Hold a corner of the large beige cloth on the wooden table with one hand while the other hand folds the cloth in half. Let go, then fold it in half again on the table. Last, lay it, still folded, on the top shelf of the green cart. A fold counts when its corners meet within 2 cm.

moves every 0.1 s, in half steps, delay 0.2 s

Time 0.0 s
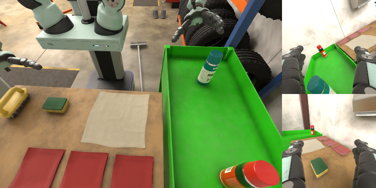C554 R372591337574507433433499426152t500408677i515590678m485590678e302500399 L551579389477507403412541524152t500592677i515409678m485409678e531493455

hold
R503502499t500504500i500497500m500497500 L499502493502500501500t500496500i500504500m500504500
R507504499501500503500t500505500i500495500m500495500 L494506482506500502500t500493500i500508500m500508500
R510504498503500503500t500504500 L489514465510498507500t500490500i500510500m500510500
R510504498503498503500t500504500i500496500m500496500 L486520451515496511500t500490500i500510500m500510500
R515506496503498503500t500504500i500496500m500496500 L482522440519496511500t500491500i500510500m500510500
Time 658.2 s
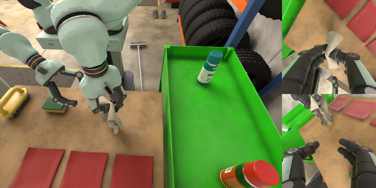C554 R425615336569564466433538436059t500458677i515541678m485540678e307521382 L465603313500600500424500435000t500509677i515492678m485492678e512515386

hold
hold
hold
hold
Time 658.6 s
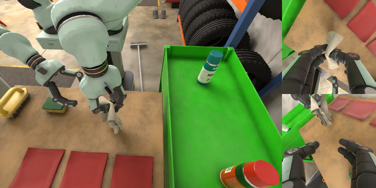C554 R425615336569564466433538436059t500458677i515541678m485540678e307521382 L465603313500600500424500435000t500509677i515492678m485492678e512515386

hold
hold
hold
hold
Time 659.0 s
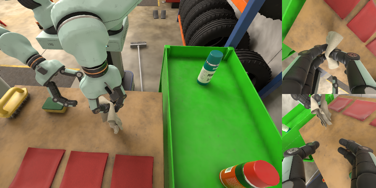C554 R425615336569564466433538436059t500458677i515541678m485540678e307521382 L465603313500600500424500435000t500509677i515492678m485492678e512515386

hold
hold
hold
hold
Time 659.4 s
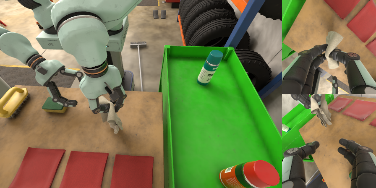C554 R425615336569564466433538436059t500458677i515541678m485540678e307521382 L465603313500600500424500435000t500509677i515492678m485492678e512515386

hold
hold
hold
hold
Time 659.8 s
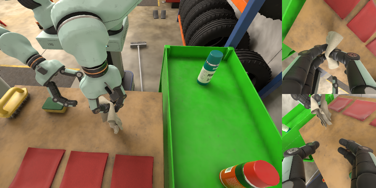C554 R425615336569564466433538436059t500458677i515541678m485540678e307521382 L465603313500600500424500435000t500509677i515492678m485492678e512515386

hold
hold
hold
hold
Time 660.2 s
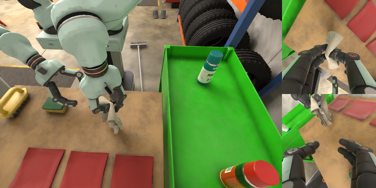C554 R425615336569564466433538436059t500458677i515541678m485540678e307521382 L465603313500600500424500435000t500509677i515492678m485492678e512515386

hold
hold
hold
hold
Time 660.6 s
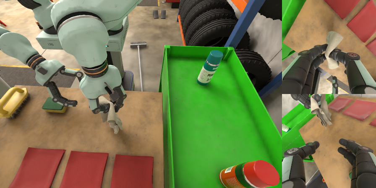C554 R425615336569564466433538436059t500458677i515541678m485540678e307521382 L465603313500600500424500435000t500509677i515492678m485492678e512515386

hold
hold
hold
hold
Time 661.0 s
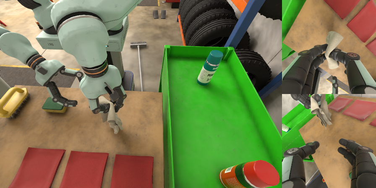C554 R425615336569564466433538436059t500458677i515541678m485540678e307521382 L465603313500600500424500435000t500509677i515492678m485492678e512515386

hold
hold
hold
hold
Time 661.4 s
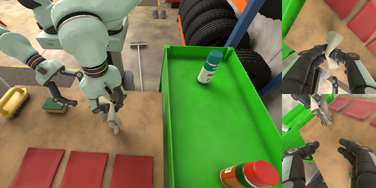C554 R425615336569564466433538436059t500458677i515541678m485540678e307521382 L465603313500600500424500435000t500509677i515492678m485492678e512515386

hold
hold
hold
hold
